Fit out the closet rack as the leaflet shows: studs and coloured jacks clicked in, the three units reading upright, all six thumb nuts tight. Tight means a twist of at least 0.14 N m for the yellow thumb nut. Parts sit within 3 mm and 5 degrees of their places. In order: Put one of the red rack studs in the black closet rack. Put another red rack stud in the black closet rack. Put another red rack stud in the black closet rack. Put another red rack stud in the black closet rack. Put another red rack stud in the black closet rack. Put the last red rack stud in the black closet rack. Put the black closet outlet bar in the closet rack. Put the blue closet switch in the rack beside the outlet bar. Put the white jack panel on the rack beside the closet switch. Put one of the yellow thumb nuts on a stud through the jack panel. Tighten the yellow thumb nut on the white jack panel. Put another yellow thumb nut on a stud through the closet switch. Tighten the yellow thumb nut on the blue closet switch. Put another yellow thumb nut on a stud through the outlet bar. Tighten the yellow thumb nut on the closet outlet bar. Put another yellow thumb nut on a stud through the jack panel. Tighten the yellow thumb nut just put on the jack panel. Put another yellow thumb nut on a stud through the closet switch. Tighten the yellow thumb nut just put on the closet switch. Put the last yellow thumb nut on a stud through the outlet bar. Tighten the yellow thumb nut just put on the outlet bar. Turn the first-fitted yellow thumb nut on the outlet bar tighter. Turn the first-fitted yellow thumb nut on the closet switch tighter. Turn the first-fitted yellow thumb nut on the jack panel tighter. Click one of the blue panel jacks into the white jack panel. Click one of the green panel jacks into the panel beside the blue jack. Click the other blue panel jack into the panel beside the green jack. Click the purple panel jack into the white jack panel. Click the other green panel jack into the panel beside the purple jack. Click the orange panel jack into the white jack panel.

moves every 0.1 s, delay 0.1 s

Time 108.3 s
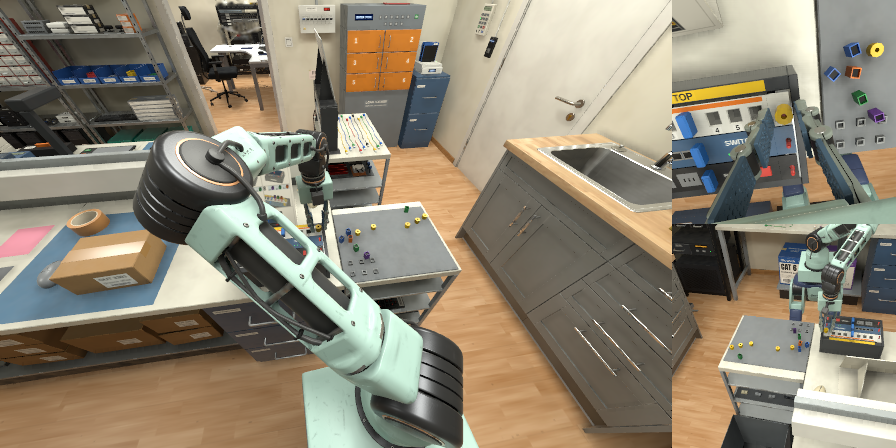C546 R484634381501600500589499546029e464534302

R500499500500440500500
R500499500500441500500e518483502
R500500500500441500500
R500500500500440500500
R500499500500440500500
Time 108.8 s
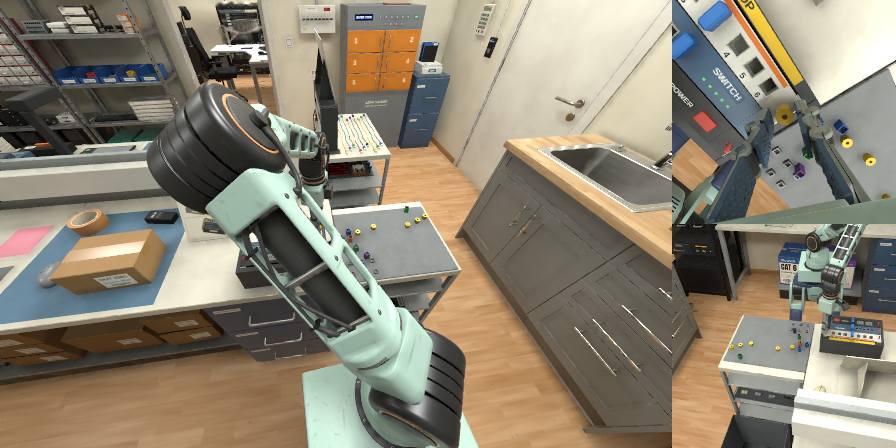C546 R484635381501600500496500600029e474525303

R500499500500440500500e519488504
R500500500500441500500
R500500500500441500500
R501500500500442500500
R500500500500441500500
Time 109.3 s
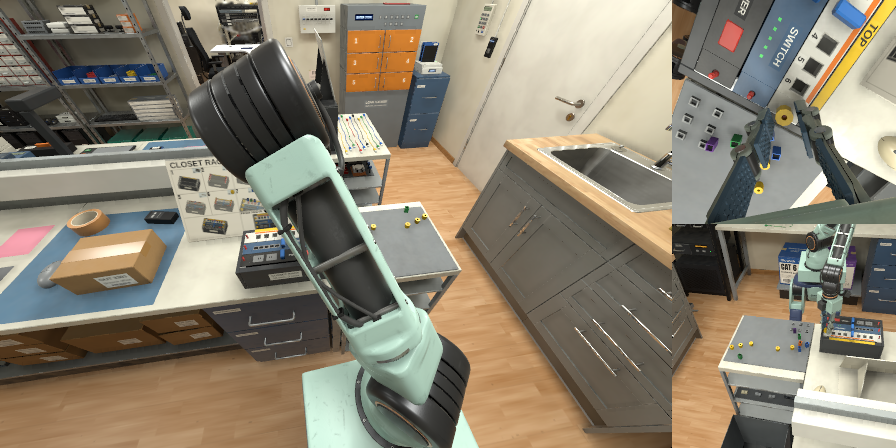C546 R484635381500600501408500540029e486518306

R500499500500441500500e516494505
R500499500500441500500
R499500500500440500500
R500500501500440499500
R500500501500441499500
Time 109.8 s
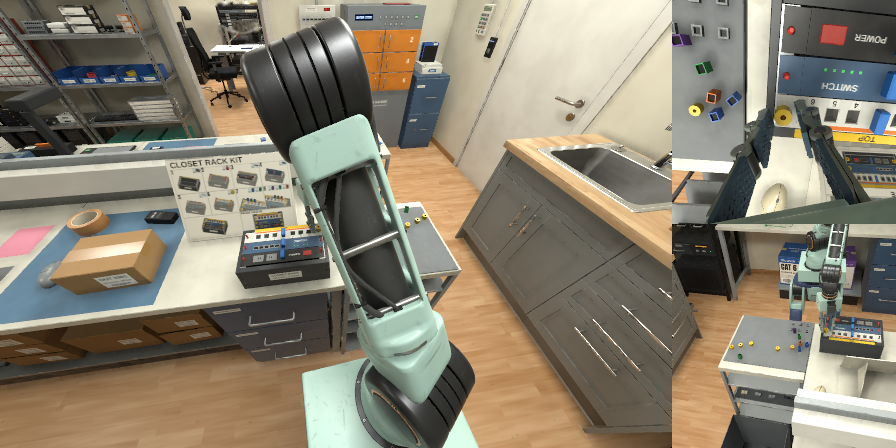C546 R484635381500600500424500435029e495515309

R500500500500441500500
R501500500500441500500e513498504
R501500499500441500500
R499500499500440500500
R500500500500441500500
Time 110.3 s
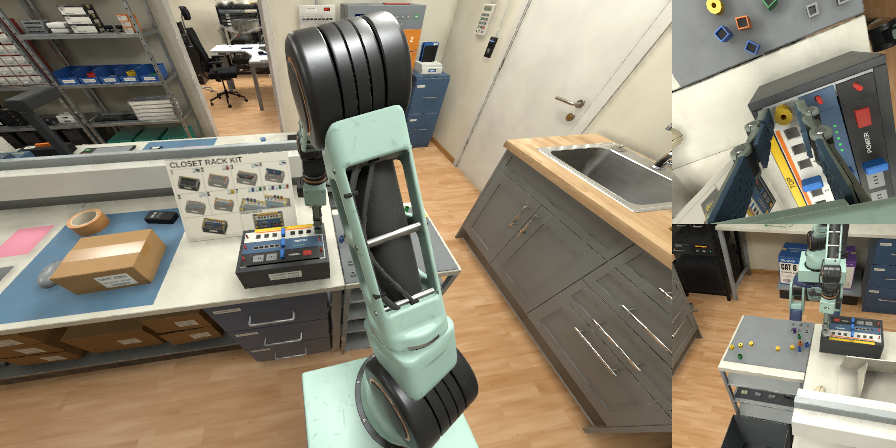C546 R484634381500600499526500404029e503514312

R500500501500441500500
R500500500500441500500e510499504
R500500500500441500471
R500500500500457500500
R501500500500480500500
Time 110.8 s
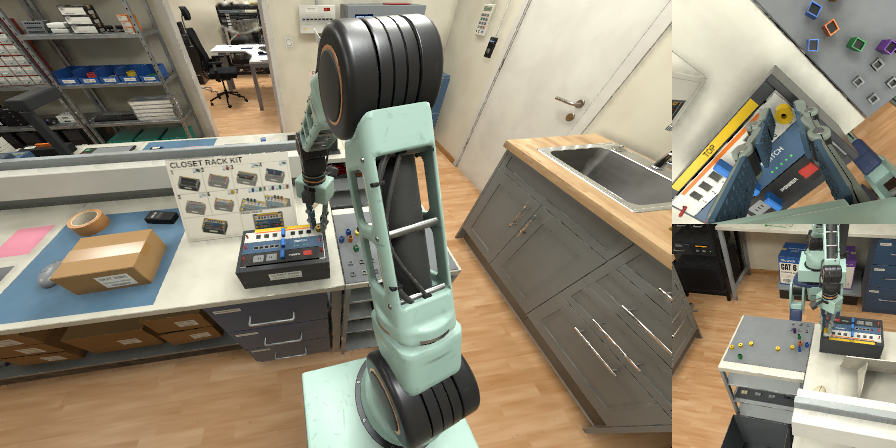C546 R484635381500600499596500473020e509514314

hold
hold
hold
hold
R500500500500515500500
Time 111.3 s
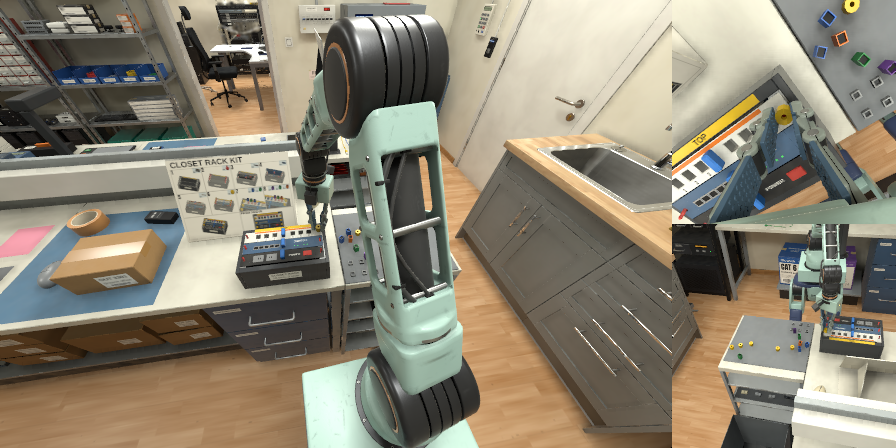C547 R484635381500600499597500477019e509514314

R500500499500539500500
R500500499500554500500
R500500499500558500500
R500500499500558500500e485501494
R500500499500558500500
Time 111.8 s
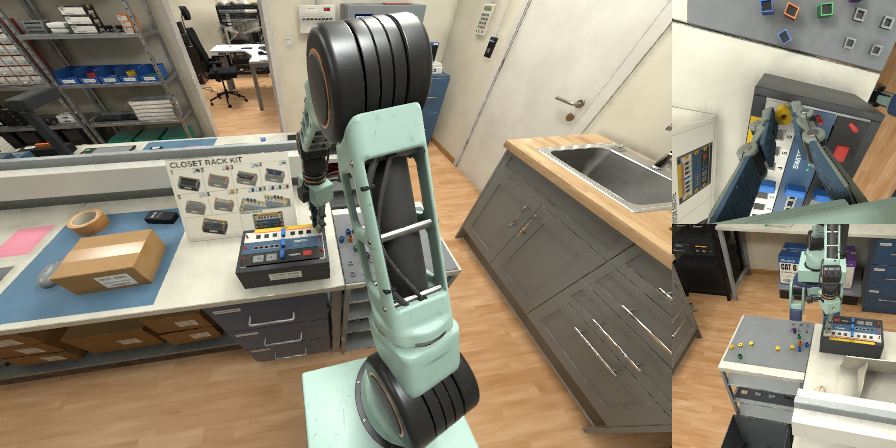C547 R484635381500600499540500408019e503514312

R500500499500558500500
R500500500500557501500
R500500500500558501500
R500500500500558500500e484503494
R500500500500557500500
